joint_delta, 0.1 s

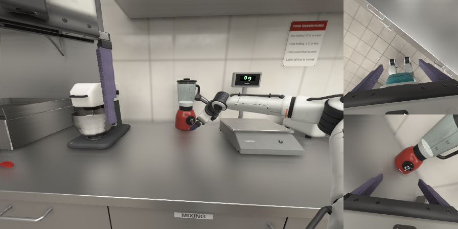R joints -1 113 1 93 73 -46 8, 554 -642 1015, 71 -43 -57, -5 -83 56, 128. L joints 148 -10 -107 42 149 -115 57, 369 -49 1177, 0 0 -100, 0 -100 0, 128. Torso joints 217. Camera 140 -62 1235, 72 -64 -26, -66 -75 0

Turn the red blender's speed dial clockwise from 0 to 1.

R383459545460293610622500 L499500500500500499500500
